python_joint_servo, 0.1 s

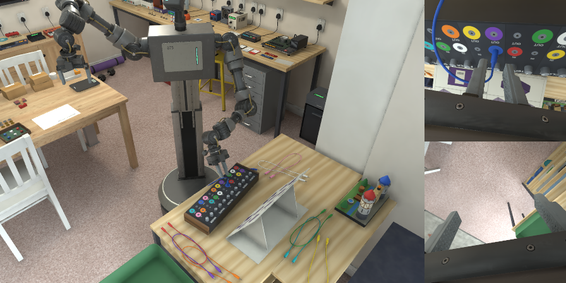R joints -4 135 8 109 -74 43 120, 372 -512 1388, 0 0 -100, 0 100 0, 110. L joints 33 15 -54 82 -9 -85 90, 600 166 912, 49 28 -83, -52 85 -1, 25. Torso joints 924. Base. Camera 1840 -12 2115, -78 8 -62, 11 99 -2
right.servo_j([-0.068, 2.362, 0.144, 1.904, -1.293, 0.750, 2.103])
right.gripper.move(0.110)
left.servo_j([0.572, 0.259, -0.946, 1.440, -0.159, -1.484, 1.566])
left.gripper.move(0.025)
torso.move(0.924)
base.move(0.000, 0.000, 0.000)

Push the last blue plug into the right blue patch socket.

left.servo_j([0.553, 0.256, -0.920, 1.553, -0.165, -1.592, 1.552])
